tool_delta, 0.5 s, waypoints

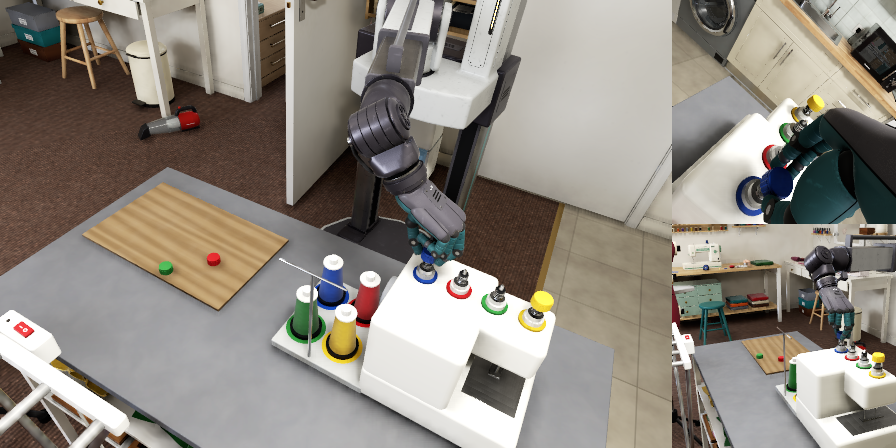R 188 522 549, 0 100 -1, 91 -1 -41, 22, tips 15 28 122, 24 66 123, 6 64 124, -8 30 75, -17 32 67. Base. Camera 798, 4 65 76, 100 -6 0

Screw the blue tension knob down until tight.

R500500500500500602484t501512497i499494499m500491497r500498493l501499492 B500500500
